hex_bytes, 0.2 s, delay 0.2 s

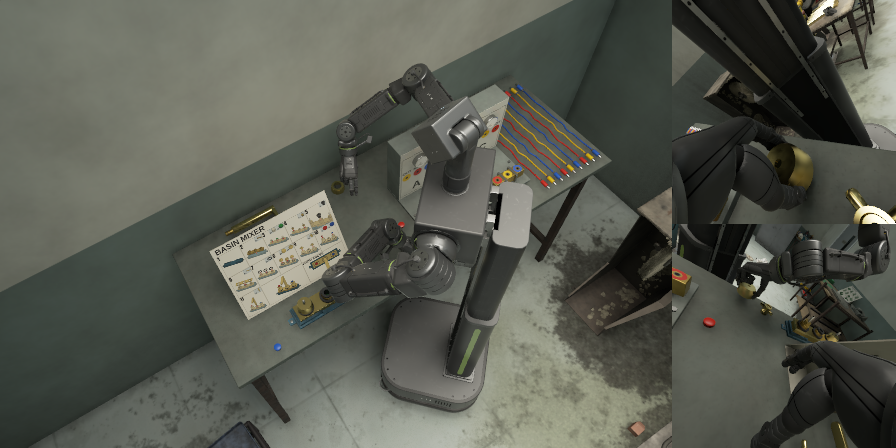R -59 1552 1121, 0 100 0, 1 0 -100, 81, tips 12 -7 104, 20 86 105, 5 86 105, -9 34 55, -18 33 50. L 133 1649 850, -1 100 0, -99 -1 13, 47, tips 13 -14 104, 19 -74 108, 5 -72 106, -8 -34 48, -18 -34 43. Base. Camera 1692, -7 85 52, 100 8 0

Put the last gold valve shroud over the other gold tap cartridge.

7FB80480080080080000F8008008008008008008008008008008008008008008008D09CB6C980E80772A9B3800800800800800800800800800800800800800800800800800800
